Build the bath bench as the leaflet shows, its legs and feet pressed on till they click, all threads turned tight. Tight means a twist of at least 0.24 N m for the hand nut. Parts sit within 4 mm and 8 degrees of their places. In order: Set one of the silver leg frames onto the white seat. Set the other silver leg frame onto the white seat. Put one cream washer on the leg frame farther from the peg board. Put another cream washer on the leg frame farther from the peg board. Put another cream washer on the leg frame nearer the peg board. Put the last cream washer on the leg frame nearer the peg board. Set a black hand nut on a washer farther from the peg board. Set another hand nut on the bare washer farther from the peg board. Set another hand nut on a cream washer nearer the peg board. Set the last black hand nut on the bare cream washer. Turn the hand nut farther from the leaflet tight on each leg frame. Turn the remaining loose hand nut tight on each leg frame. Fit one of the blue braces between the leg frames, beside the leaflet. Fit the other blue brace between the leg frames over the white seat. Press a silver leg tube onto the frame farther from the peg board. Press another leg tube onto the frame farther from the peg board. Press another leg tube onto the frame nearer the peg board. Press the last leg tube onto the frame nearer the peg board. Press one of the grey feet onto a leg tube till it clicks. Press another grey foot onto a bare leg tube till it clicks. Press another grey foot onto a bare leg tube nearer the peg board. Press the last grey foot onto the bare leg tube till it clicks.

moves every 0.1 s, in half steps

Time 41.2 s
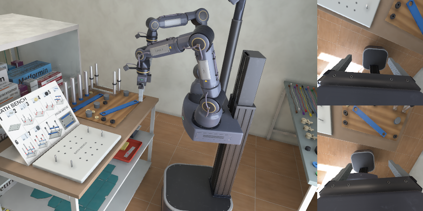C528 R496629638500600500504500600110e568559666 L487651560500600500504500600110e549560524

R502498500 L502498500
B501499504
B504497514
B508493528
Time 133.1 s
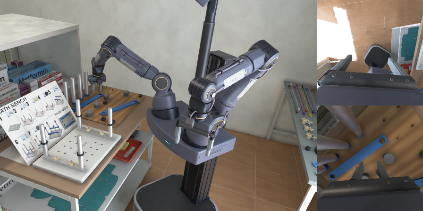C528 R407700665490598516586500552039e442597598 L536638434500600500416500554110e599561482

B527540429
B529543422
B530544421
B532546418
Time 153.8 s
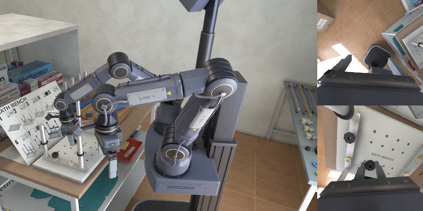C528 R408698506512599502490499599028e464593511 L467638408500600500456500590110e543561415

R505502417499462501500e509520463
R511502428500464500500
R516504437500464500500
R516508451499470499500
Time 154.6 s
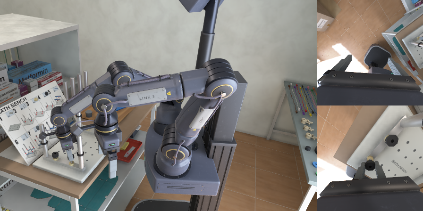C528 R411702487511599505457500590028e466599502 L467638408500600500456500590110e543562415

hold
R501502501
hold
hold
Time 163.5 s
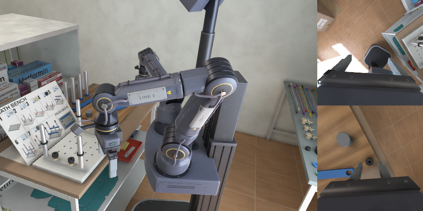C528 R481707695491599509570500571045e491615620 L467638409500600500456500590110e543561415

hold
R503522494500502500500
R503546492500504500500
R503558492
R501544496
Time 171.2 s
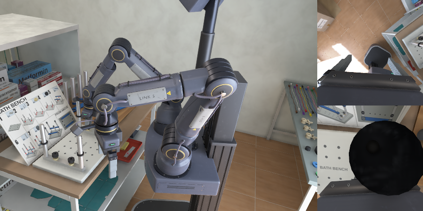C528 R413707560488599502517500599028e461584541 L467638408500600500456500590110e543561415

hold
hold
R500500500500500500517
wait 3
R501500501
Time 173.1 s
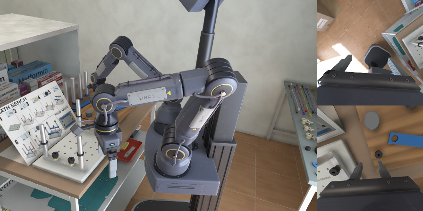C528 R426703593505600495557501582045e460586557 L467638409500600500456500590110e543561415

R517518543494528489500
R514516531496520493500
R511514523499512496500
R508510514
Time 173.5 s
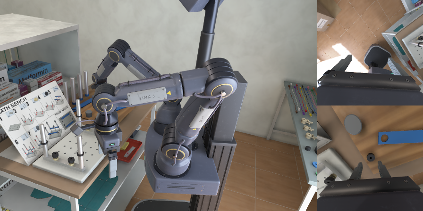C528 R428706600509599492567500574045e457592562 L467638409500600500456500590110e543561415

R504504507
hold
hold
hold
R501524501500496500500
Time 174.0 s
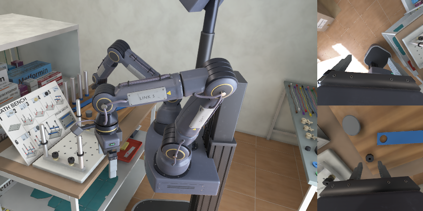C528 R428707600509599492567500574045e457592562 L467638409500600500456500590110e543561415

R501546501500494500500
R501556501
R501548501
R501528499
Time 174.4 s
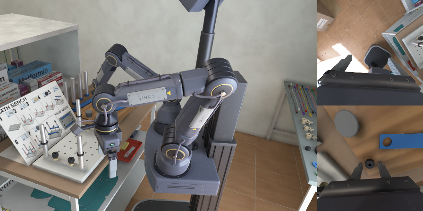C528 R428717601510599492565500576045e454599565 L467638409500600500456500590110e543561415

hold
R500498500
hold
R501498501499500501460
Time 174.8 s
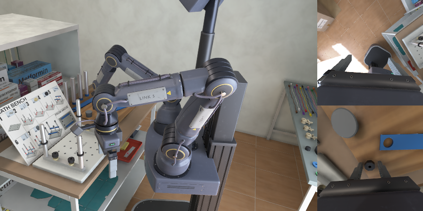C528 R428718601510599492565500576045e453600565 L467638409500600500456500590110e543561415

R501498499500500500460
R501498499501500501460
hold
R503498500500500500460
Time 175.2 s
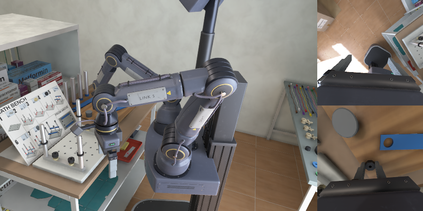C528 R428718600509599492565500576029e453599565 L467638409500600500456500590110e543561415

hold
R501496501
R500482500e503492492
R503466494e509478486
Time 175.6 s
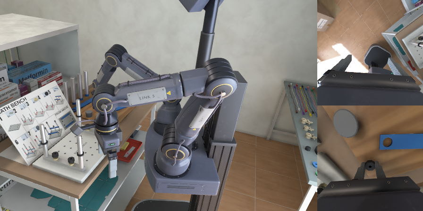C528 R428716600509599492565500576028e454599565 L467638409500600500456500590110e543561415

R509456466e514462469
R515454435500502500500e522450454
R516454411500504500500e526446438
R517454403500506500500e530448434
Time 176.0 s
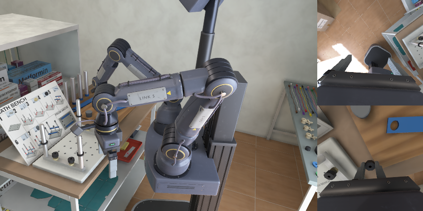C528 R430708589509599492566500575028e458589556 L467638409500600500456500590110e543561415

R515454396500510500500e533450428
R511456394500512500500e535456427
R508466394499516499500e532466430
R508480400499516499500e528480437
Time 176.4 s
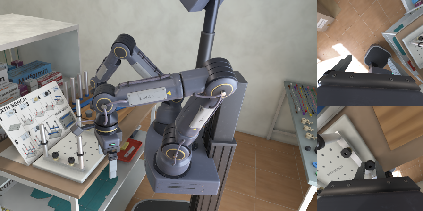C528 R433699565508599492573500568028e465580541 L467638408500600500456500590110e543561415

R511494414500512500500e522488448
R512504432499506501500e515494461
R510514465e499504482
R506522486e489512494
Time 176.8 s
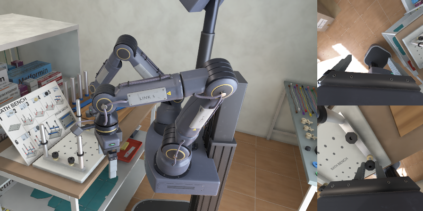C528 R434700553508599491576500565028e468578532 L467638408500600500456500590110e543561415

R501520499500502500500e486512503
R500516503
R500508503500500500500
hold
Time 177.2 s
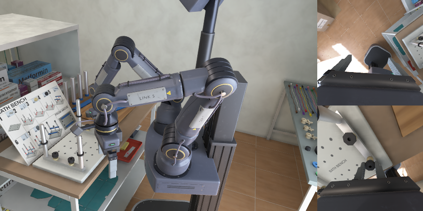C528 R434703553508599491576500565028e466580533 L467638408500600500456500590110e543561415

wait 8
R501500501
R501504501
R501506501
R503508500
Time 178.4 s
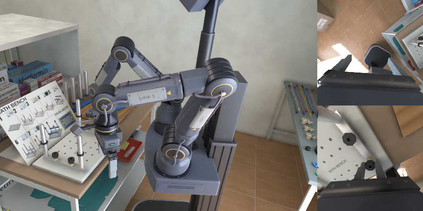C528 R434704553508599491576500565028e465581533 L467638408500600500456500590110e543561415

R503508500
R501510501
R500510500
R500506500
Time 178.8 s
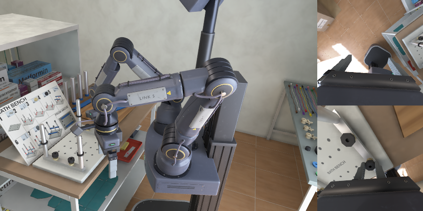C528 R434706553508599491576500565028e464582533 L467638408500600500456500590110e543561415

R503502500
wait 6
R501498501500500500514 L503498500500500500460
L503498500500500500460
L501498501500500500460
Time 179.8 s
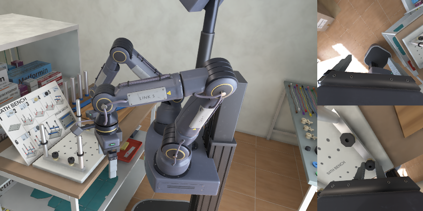C528 R434707553508599491576500565028e464583533 L467638408500600500456500590103e543561415

L501500501500500500460
L501500501500500500460
L503500500500500500468
hold
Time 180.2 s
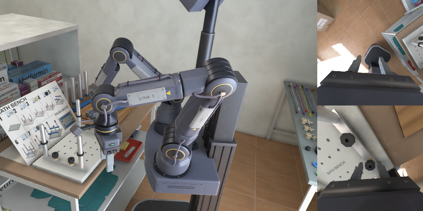C528 R434707553508599491576500565042e464582533 L467638408500600500456500590046e543561415

L501498501
R503498500 L500498503
R503482500 L479512513
R503462500 L450528526
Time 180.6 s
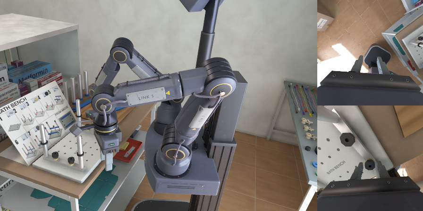C528 R434705553508599491576500565042e464582533 L466639409500600500456500590042e541561415

R500464500499488499500 L426538539
R501482501500472494500 L412542544
R503494503501462493500 L409540544500498500500
R504496501501460493500 L406540547
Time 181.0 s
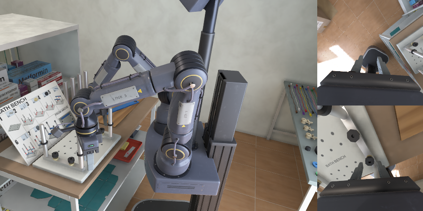C528 R434701553512599493565498576042e467579533 L448648417501600500456500590042e520559418

R504496501500462494500 L409538550501498501500
R506496500499462493500 L410540551503498500500
R504496499500460492500 L410542554503496500500
R503498500500462492500 L413542557501496499500
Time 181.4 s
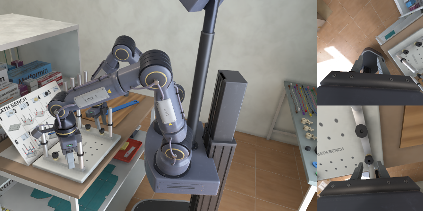C528 R435700553519598497541495591042e466580533 L429657428502600501454500589042e498562423

R503498500501462493500 L419544563501496499500
R503496500500462494500 L424546566503494497500
R503496500500460494500e497506489 L430552569504492499500
R501498501501462493500 L436554571506492497500
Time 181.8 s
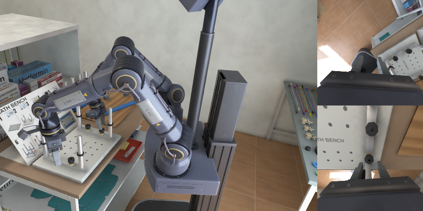C528 R435700553523597503514493599042e466581531 L413667441504600503450499587042e479570431

R501498501501462493500 L448560579506492494500
R503498500500462492500 L461562583506490494500
R504498501499462493500 L478566586507486493500
R503498503500460494500 L493568590509482492500
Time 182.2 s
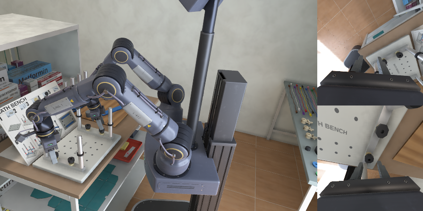C528 R435700553527596510486493599042e465582530 L404680458509599508444498583042e465581440

R501498501501460493500 L513568591511480489500
R501498501501462493500 L527566591513476487500
R501496501501462493500 L536558582516474485500
R501496501500462494500 L539548577516470482500
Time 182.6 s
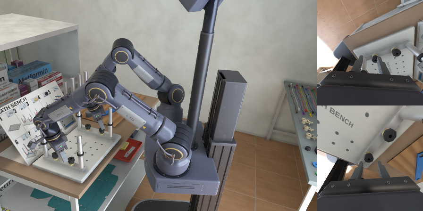C528 R435699554527594519459494591042e466582529 L408694476516597518431498572042e458589446

R501498499499462493500 L528532563516470482500
R501498499500462492500 L514520554517470483500
R500496500501460493500e502504484 L504508533513480487500
R500496500501462493500 L503500511506492494500
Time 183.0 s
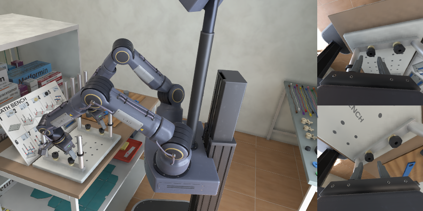C528 R435699554526593526435497576042e466582527 L411699487523592532418500557042e454595447

R500496500500462494500
R500498500500462494500
R501498499501474496500
R501498499500488497500
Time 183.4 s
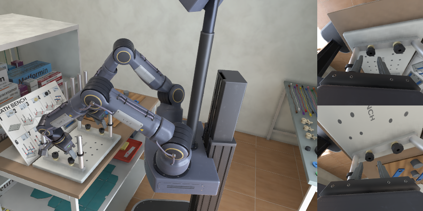C528 R435699554523592533418500558042e467581526 L411699487523592533418500557042e454595447

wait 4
L501500501
L501498501
L501498501
L501498501
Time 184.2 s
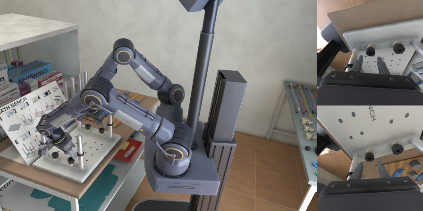C528 R435699554523592533418500557042e467581526 L411699488523592533418500557042e454595447

hold
hold
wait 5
R501516499 L501516499
R501534499 L501534499
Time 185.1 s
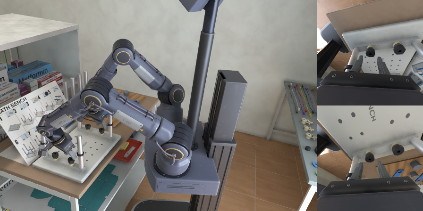C528 R435701554523592533418500557042e466582526 L411701488523592533418500557042e454595447

R501542499 L501542499
R501536499 L503536500
R503522500 L504520501
hold
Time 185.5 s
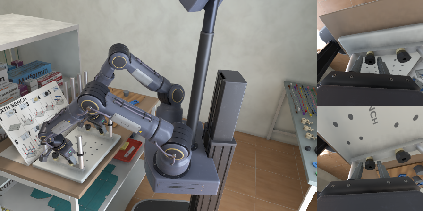C528 R435707553523592533418500557042e462587525 L411707488523592533418500557042e451600447

hold
hold
R500498500500500500483 L501500499500500500484
hold
hold
